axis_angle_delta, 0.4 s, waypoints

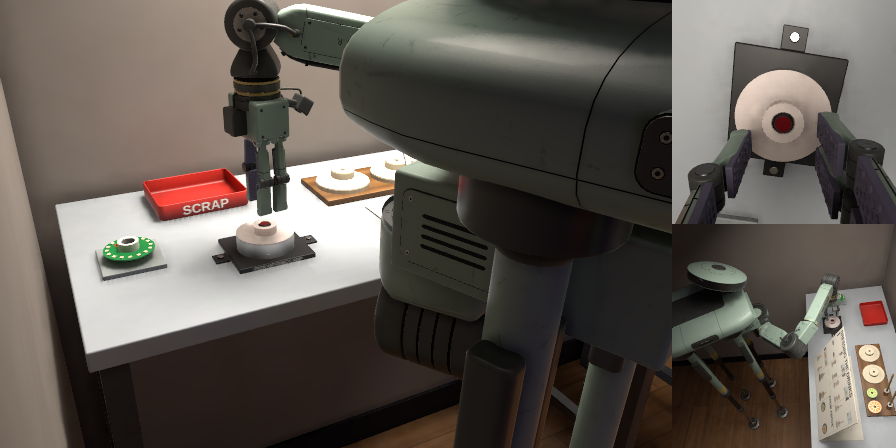R 613 -116 94, 0 0 -100, -97 24 0, 45. Base. Camera -19 444 446, 59 -68 -43, -75 -66 1

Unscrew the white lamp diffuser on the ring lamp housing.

position: -0.1 -0.1 -3.7
base: 0.0 0.0 0.0
